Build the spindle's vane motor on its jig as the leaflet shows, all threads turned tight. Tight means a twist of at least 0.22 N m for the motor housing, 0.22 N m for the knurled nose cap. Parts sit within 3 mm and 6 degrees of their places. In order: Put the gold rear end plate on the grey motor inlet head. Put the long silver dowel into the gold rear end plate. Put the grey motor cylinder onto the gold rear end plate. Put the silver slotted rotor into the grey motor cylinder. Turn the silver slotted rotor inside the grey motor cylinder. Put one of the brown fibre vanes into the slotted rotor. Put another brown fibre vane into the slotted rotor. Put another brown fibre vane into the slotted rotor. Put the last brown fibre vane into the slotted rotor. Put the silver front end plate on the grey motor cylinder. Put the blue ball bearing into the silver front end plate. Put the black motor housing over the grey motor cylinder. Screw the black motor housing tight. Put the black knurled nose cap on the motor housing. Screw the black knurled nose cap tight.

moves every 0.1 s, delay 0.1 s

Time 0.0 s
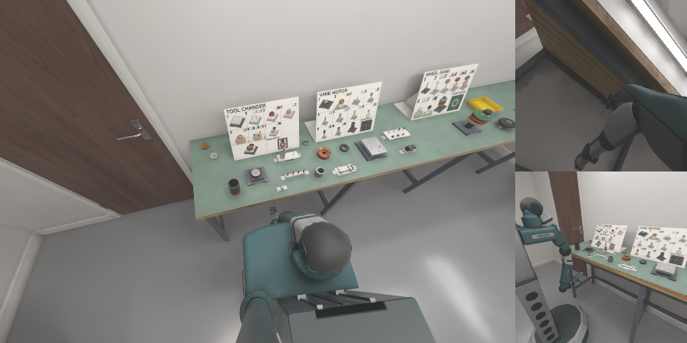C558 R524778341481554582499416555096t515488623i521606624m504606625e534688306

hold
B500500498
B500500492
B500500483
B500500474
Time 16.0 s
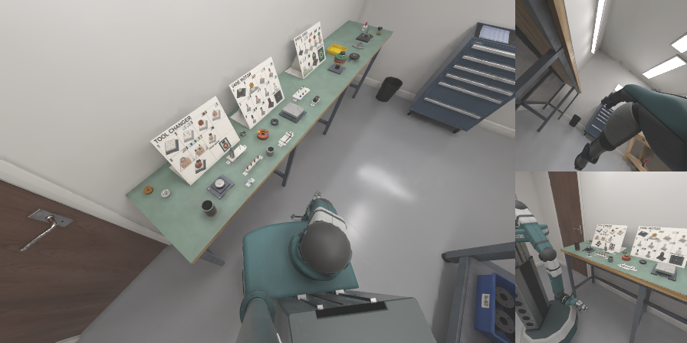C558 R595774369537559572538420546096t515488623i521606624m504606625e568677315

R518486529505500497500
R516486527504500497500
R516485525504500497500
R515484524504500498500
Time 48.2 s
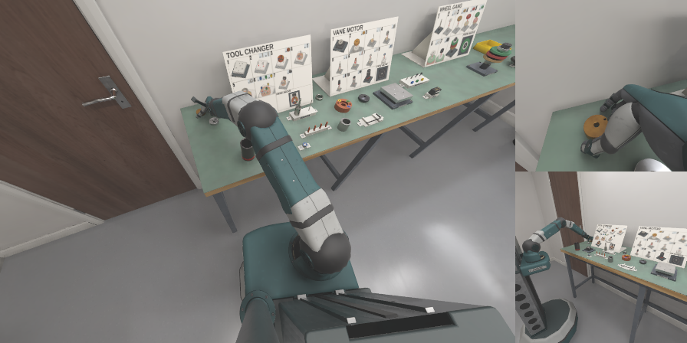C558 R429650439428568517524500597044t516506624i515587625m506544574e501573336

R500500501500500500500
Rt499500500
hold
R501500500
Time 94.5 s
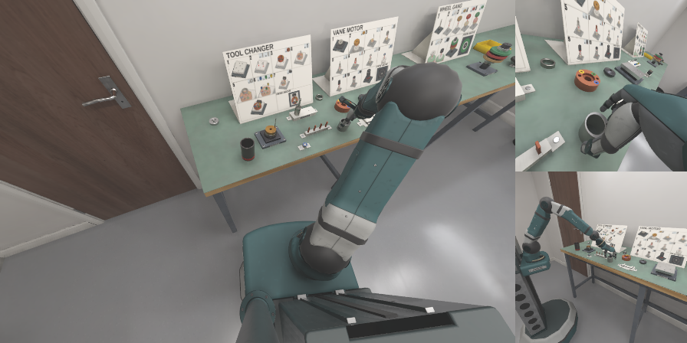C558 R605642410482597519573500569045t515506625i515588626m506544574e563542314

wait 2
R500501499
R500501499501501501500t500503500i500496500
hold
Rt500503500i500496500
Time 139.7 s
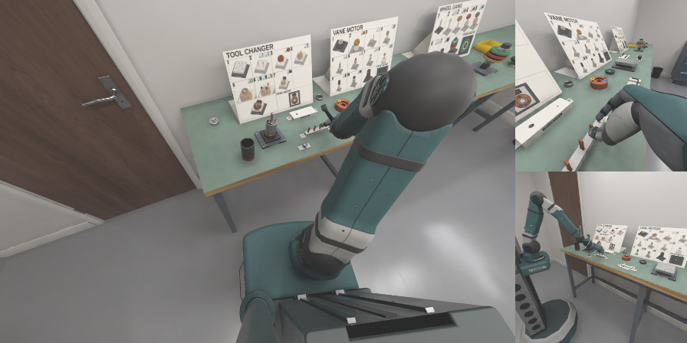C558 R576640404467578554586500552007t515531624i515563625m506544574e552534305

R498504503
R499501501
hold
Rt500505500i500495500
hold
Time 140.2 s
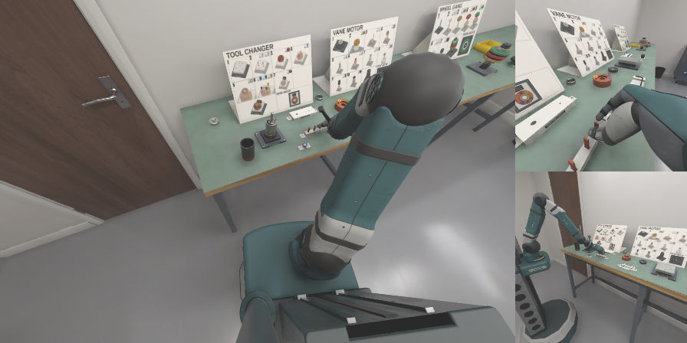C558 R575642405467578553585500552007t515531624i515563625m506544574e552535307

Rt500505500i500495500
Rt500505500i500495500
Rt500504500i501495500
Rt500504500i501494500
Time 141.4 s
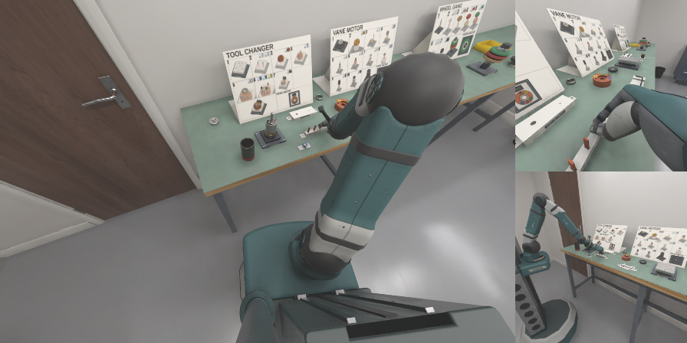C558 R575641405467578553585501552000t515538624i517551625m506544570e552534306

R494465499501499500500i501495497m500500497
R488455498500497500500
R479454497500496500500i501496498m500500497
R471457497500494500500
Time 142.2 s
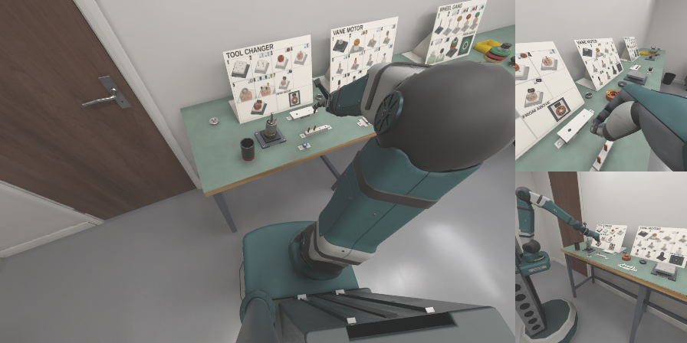C558 R557611403461578549578500563000t514537624i517550625m507544563e542526282

R450478495499489500500
R449480495499489500500
R448484495500489501500
R447488495500489501500
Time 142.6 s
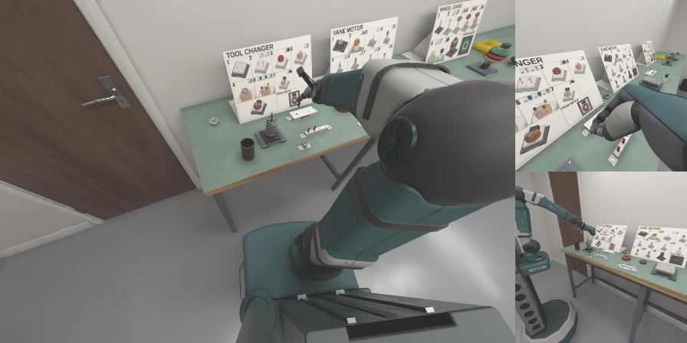C558 R538602400454578542568500574000t515537624i517550625m507545563e540525275

R445493494500488500500
R447500495500488500500
R460514496500492501500
R476527498500495501500
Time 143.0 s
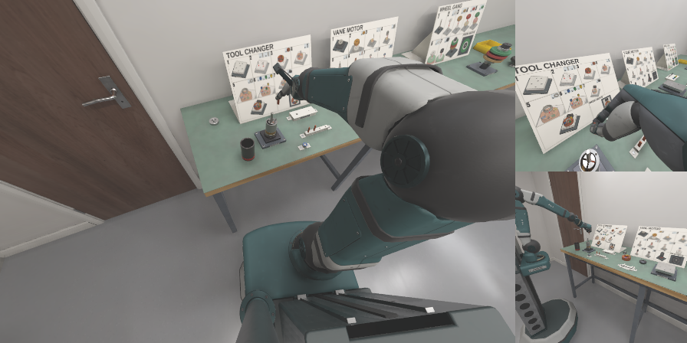C558 R517600398448578535555500583000t515537624i517550625m507545563e539525275

R488531499
R495529499
R499525499
R500519500
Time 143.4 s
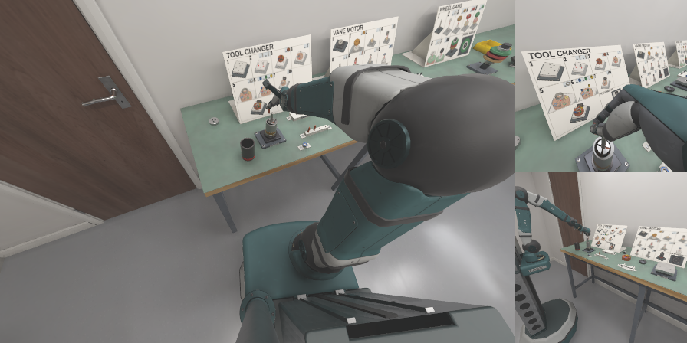C558 R513611398447578533553500585000t515537624i517550625m507545563e538526280

R500511500
hold
hold
Rt503511497i500497498
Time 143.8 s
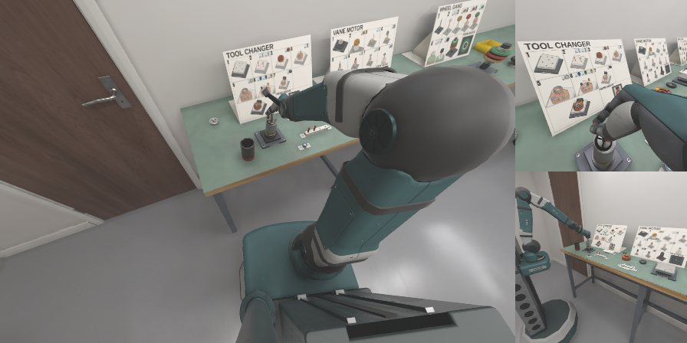C558 R513616397447578533553500585000t515537624i517550625m507545563e538526283

hold
hold
hold
hold
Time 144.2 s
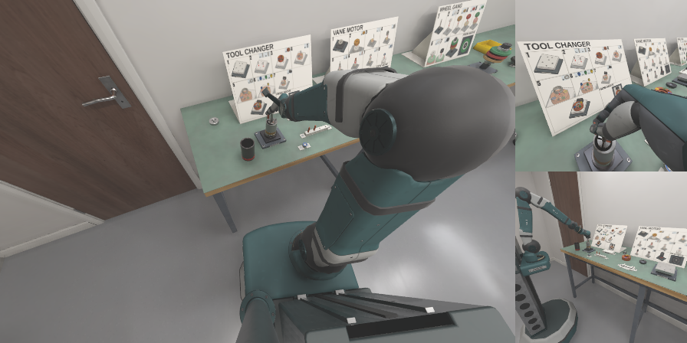C558 R513616398447578533553500585000t515537625i517550625m507545563e538526283

hold
R501500500498500500500
R502501499495501500500
R503502499494501500500
R503502499494501500500
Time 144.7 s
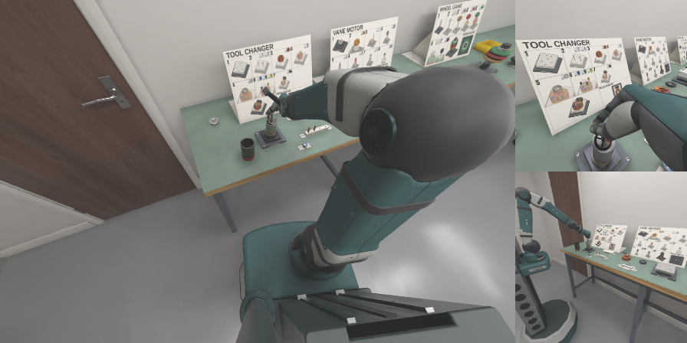C558 R513616397447579531553503584000t515537625i517550625m507545563e538526283

hold
hold
R500502499
R500504500
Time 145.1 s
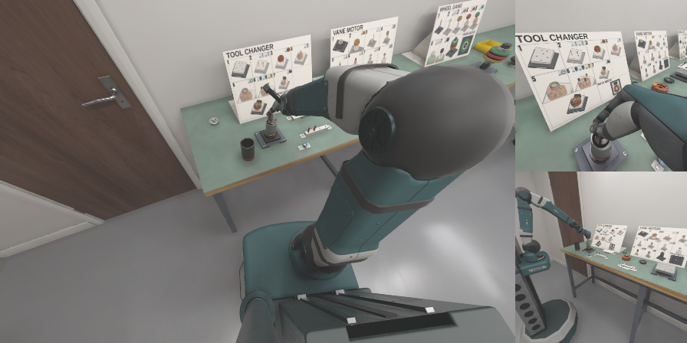C558 R514617397447580528554507584000t515538625i517550625m507545563e538526283

R500505500
R500505500
hold
hold
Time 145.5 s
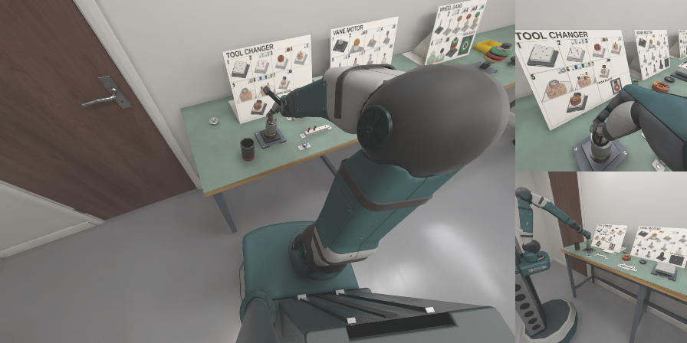C558 R514618397447580527554507584000t515538625i517550625m507545563e538527284

hold
hold
Rt504511496i501497498
hold
hold
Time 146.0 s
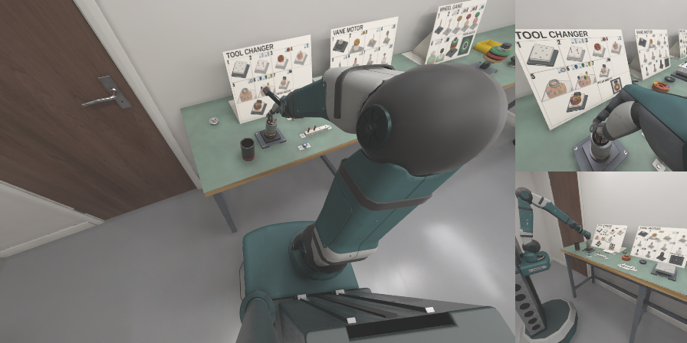C558 R514619397447580528554507584000t516538624i517551625m507545563e538527284

R501504500501501501500
R502508499501502502500
R502510499501502502500
R501509499
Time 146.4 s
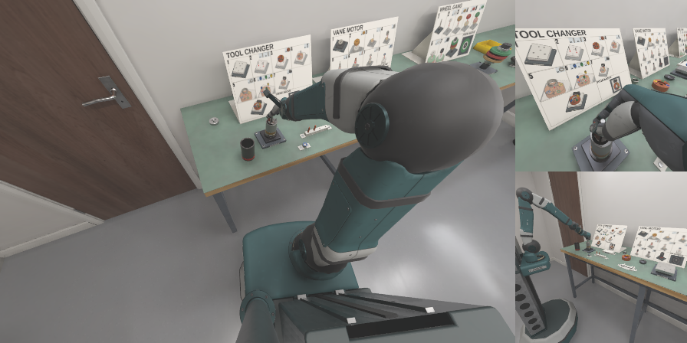C558 R514620397446579529556507583000t516538624i517551625m507545563e538527285

R499505500498494493500
R498500502494486485500
R498498503493481481500
R497498502495479480500
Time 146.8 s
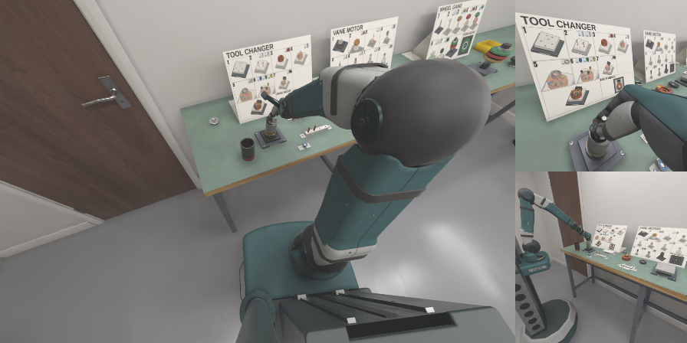C558 R514622397454587519546505589000t516538624i517551625m507545563e537527287

R496498501497478481500
R496498500498477482500
R496499500499477482500
R496499499499477482500
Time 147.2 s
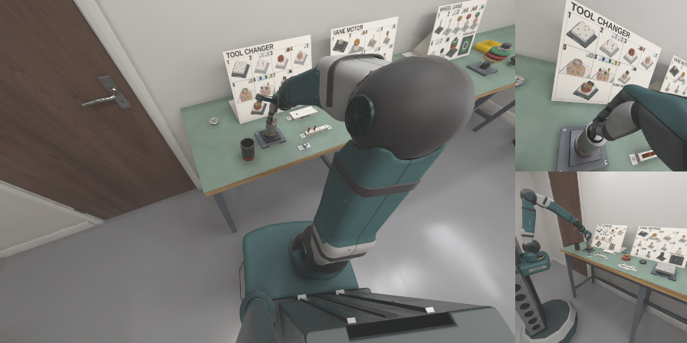C558 R514622397479598503512500599000t518538624i517551625m507545563e537528290

R496499498500476483500
R496500498501476483500t500511496i500497498
R496500497503476484500
R496500497504476484500
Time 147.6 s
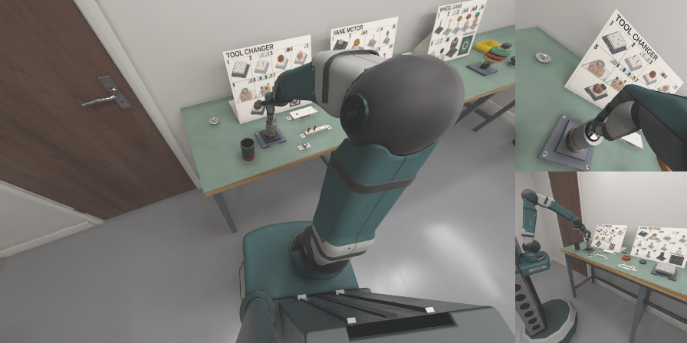C558 R513622396503600501477500597000t518538624i517551625m507545563e536528291

R496500496506476484500
R497501496507477485500
R498501495509478485500t499510497i501496498
R498501494510478485500
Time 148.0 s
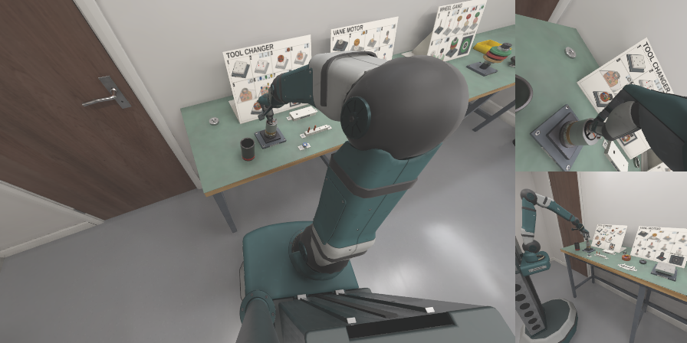C558 R513622395523596516446499584000t518538624i517551625m507545563e536528289

R498501494512478485500
R499502495514479485500
R500502495516481485500t498510497i501496498
R500502495518482485500
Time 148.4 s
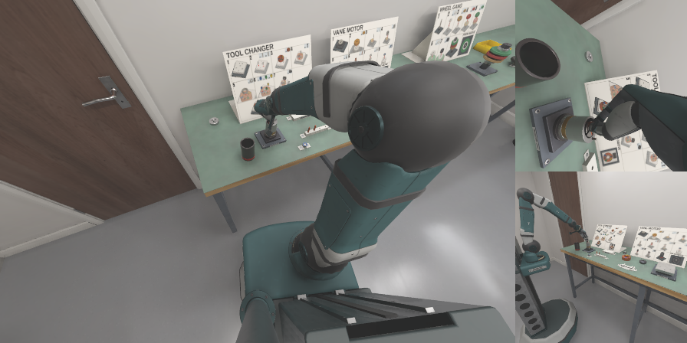C558 R513622394534586539426500567000t518538624i517551625m507545563e536527286

R500503495520484486500
R501503495520487487500
R501503496517490490500
R500502498512494493500
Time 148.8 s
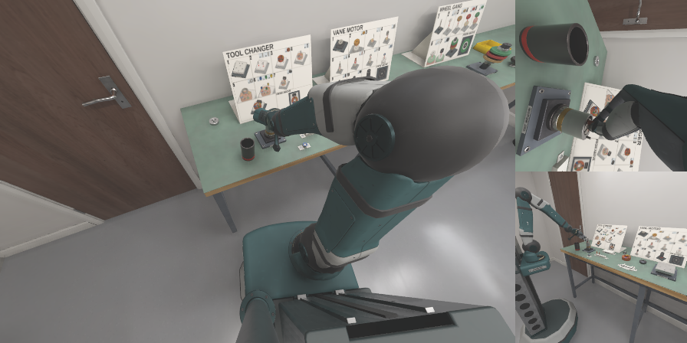C558 R513622393538561569412500548000t517538624i517551625m507545563e536526283

R500501500506497496500
R500500500502499499500
hold
hold
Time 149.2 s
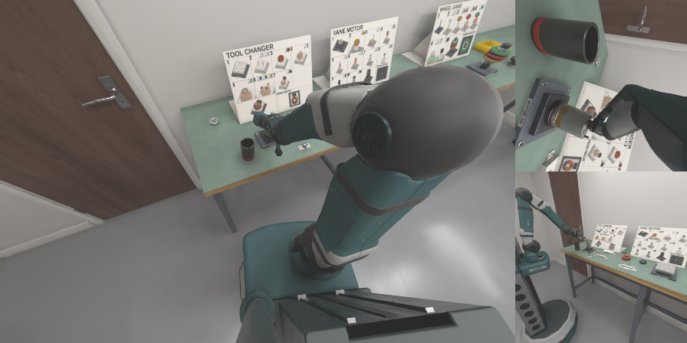C558 R513622392538556574411500545000t517538624i517551625m507545563e536527283

Rt498510496i500496497
hold
hold
Ri502492497
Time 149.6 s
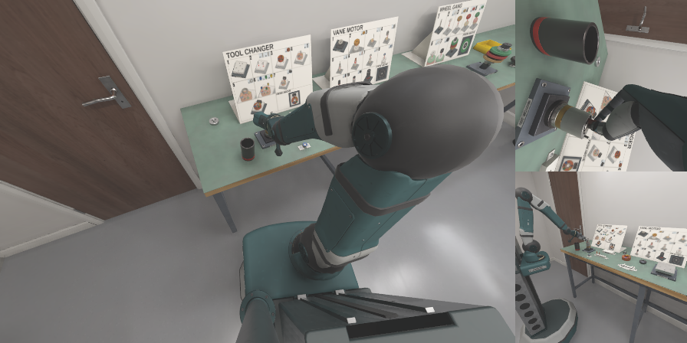C558 R513622392538556574411500545000t516541623i516554625m507545563e536527283

hold
Rt499504499i501495499
Rt500501500i499500500
Rt500498500i499502500
Rt500496500i499504499
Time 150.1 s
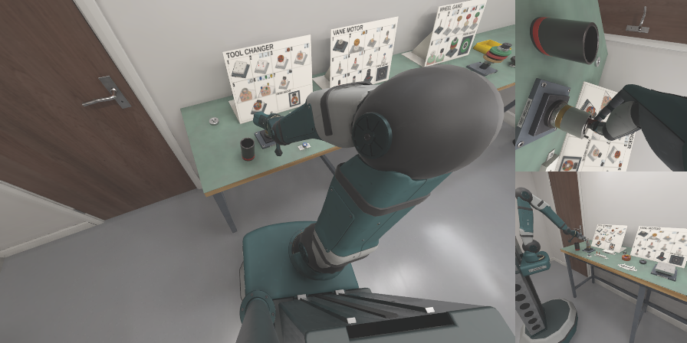C558 R513622392538556574411500545000t516540624i516556626m507545563e536527283

Rt500496500
hold
Ri500502500
Rm500500501
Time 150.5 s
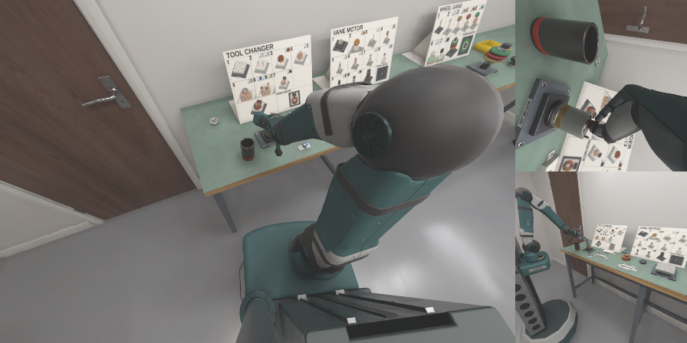C558 R513622392538556574411500545000t516537624i516559625m507545563e536527283

Rt500498500i500502500m500500502
Rt499497501m500499507
Rm500499505
Rm500498505
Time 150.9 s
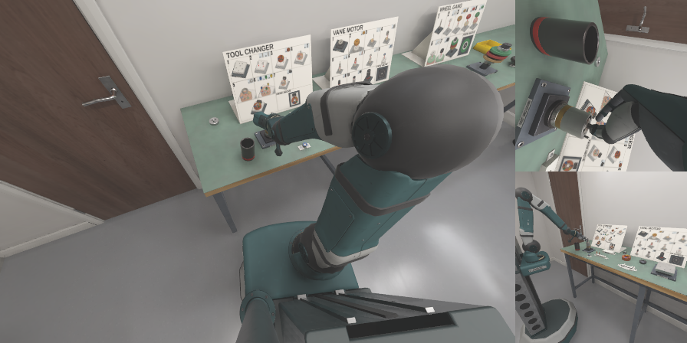C558 R513622392538556574411500545002t516535624i516561625m507544566e536527283

Rt500499500m500499504
R501494500t500497500i500502501
R501480500m500500502
R507468501497503502500m500501502
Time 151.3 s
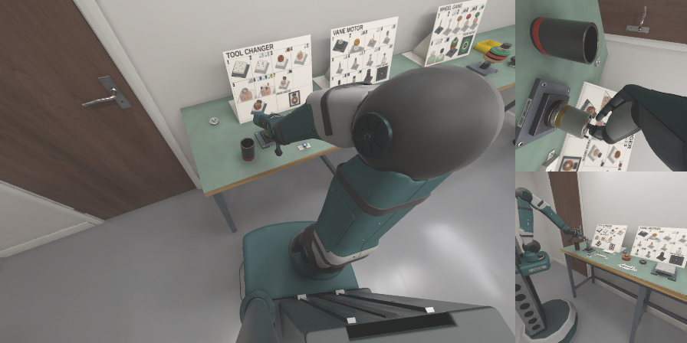C558 R513622392538556574411500545004t515532624i516562625m507542572e536526282

R521463502490510506500
R532469504484516510500
R534480504481520513500m499500501
R532490505482522515500
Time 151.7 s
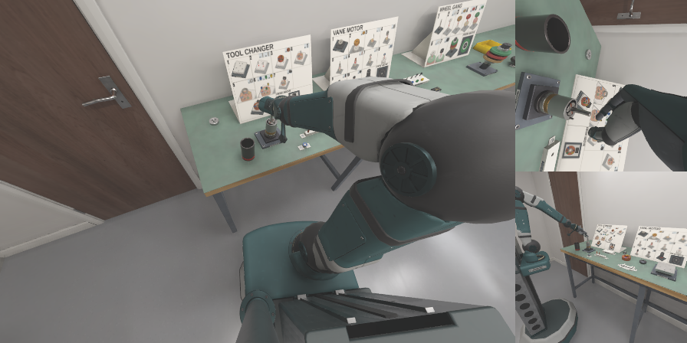C558 R522608393541571557419499559008t515530624i516563626m507543573e539525272

R530495505483523516500m500500501
R527497505485524517500
R524498504488525517500
R522500503490525517500
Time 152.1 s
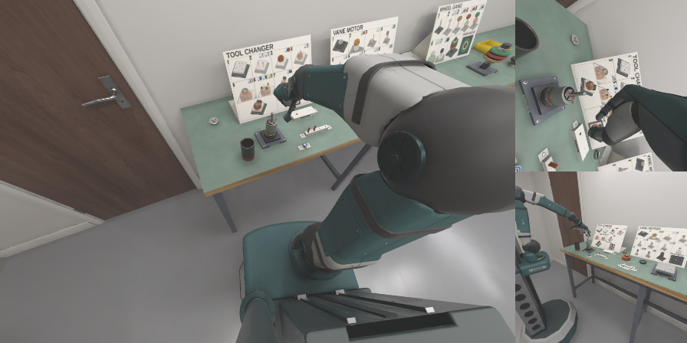C558 R533607393536590525444499583008t515530624i516563626m506543574e539526277

R521500503492526517500
R521501503493527517500
R520501502495527517500
R519502500497527517500
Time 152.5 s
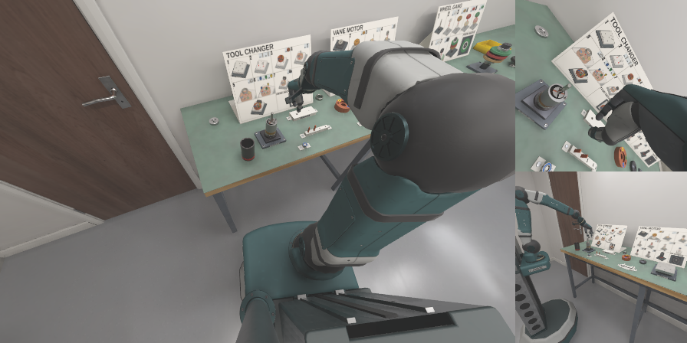C558 R539607393520598506474500597008t515530624i516563626m506543574e540526280

R518502500500527516500
R518503499501527516500
R519503499503527517500
R519504498504527517500
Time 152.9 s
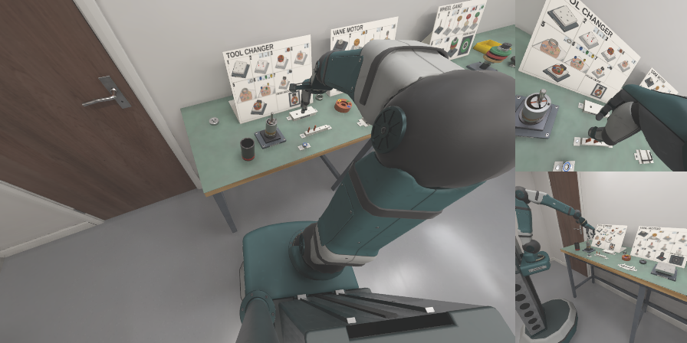C558 R546608393493600502518500598008t515530624i516563626m506543574e541526280

R519505497506527517500
R520506496508526516500
R521507496510526516500
R523509496512525516500
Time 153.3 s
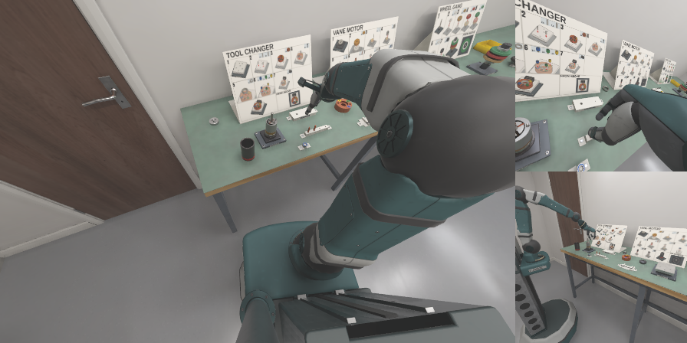C558 R553610393473594518554500584008t515530624i516563626m506543574e541526277

R525512496514525516500
R527516495516523515500
R531522494518522514500
R533532495518520512500
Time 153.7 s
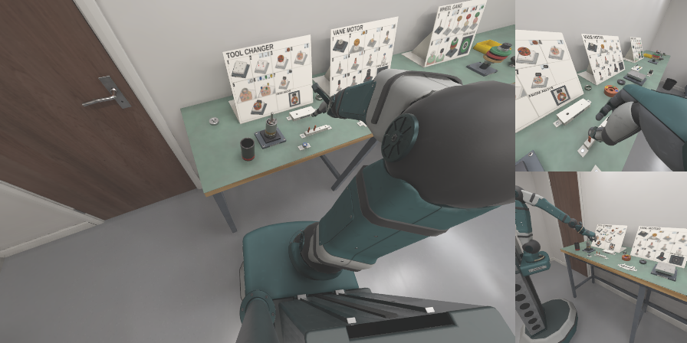C558 R561614392464582544577500563008t515530624i516563626m506543574e541526276

R532544496516517510500
R524545499512511506500
R511535504506505503500
R502521507
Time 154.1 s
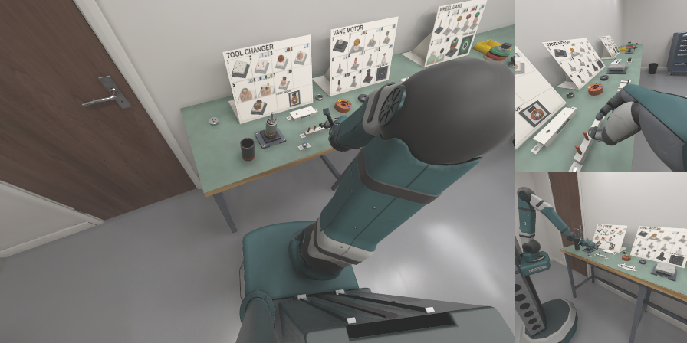C558 R572629392467564569590500543008t515530624i516563626m506543574e547528290

hold
R500502501
hold
hold
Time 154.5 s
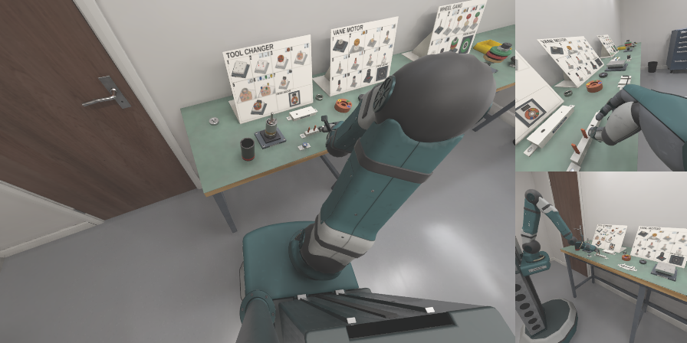C558 R572635394467563570591500542008t515530624i516563626m506543574e549530297

hold
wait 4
R497505506500499500500
R493511512500497500500
R491515516500497500500
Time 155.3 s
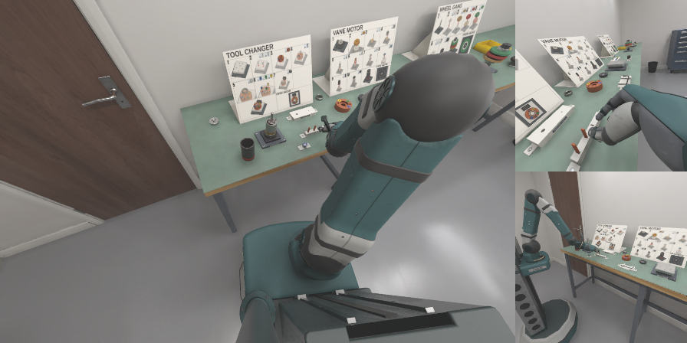C558 R572636395466563570590500543008t515530624i516563626m506543574e550532300

R492514516500497500500
R494511512500498500500
R495507509
R497503504500499500500
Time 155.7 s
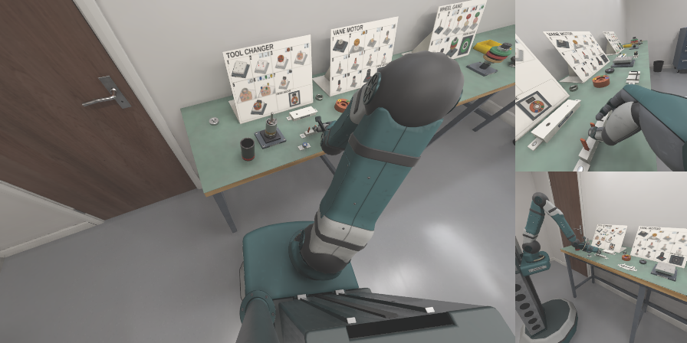C558 R569641401464563569589500546008t515530624i516563626m506543574e551535307

R499501501
hold
Rt500505500i500493500
hold
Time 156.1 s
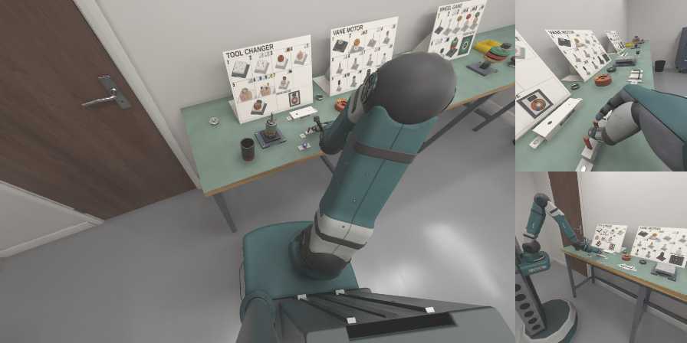C558 R568642402463563568588500547006t515531624i516562626m506543574e551535308

Rt500505500i501493499
Rt500505500i501493499
Rt500505500i501494500
Rt499505500i500496500
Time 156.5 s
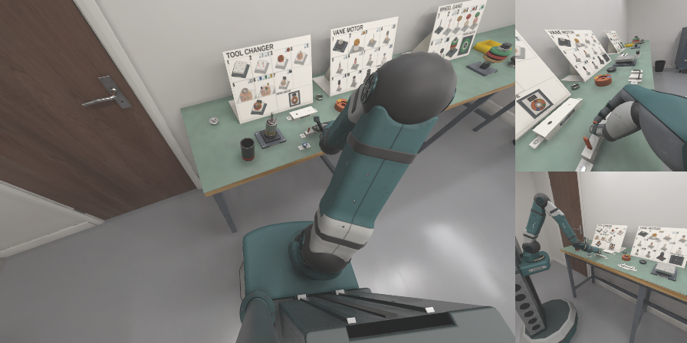C558 R568642402463563568588500547000t516537625i517553626m506543574e551535308

Rt500502499i500498499
Rt500505498i501494498m500500498
Rt501509496i502491496m500500497
Rt501511496i501494497m500500497
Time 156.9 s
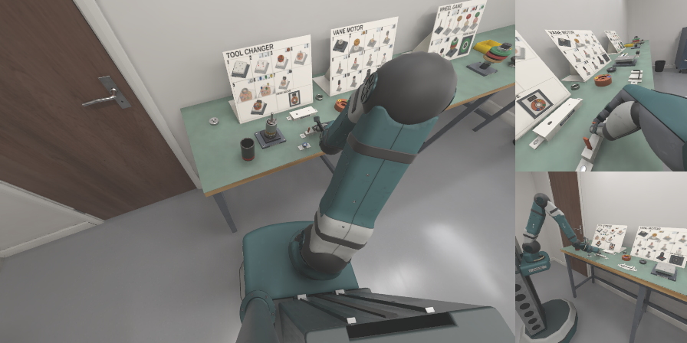C558 R568642401463563568588500547000t515537625i517550625m506543573e551535308

Rm500500497
Rt501510497m500500497
Rm500500497
hold
Rm500500497
R500498500
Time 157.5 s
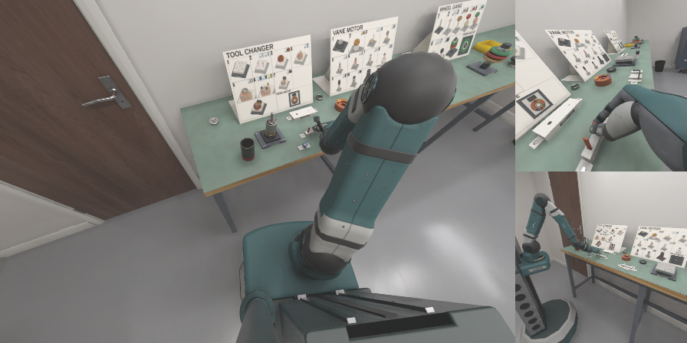C558 R568642402463563568588500547000t516537625i517550625m507543568e551535308

R500490500m500500497
R498479500
R492465498500498500500i501496498m500501498
R485455497500497500500
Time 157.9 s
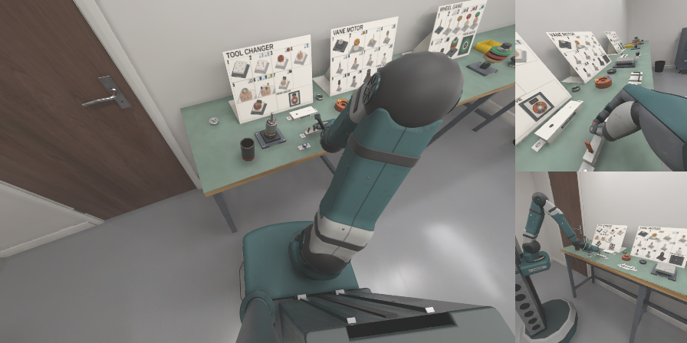C558 R568636401463563568588500547000t515537625i517550625m507544565e548532300

R475453495500495500500
R466459494500493500500m500501499
R459466493500491500500
R455470493500490500500
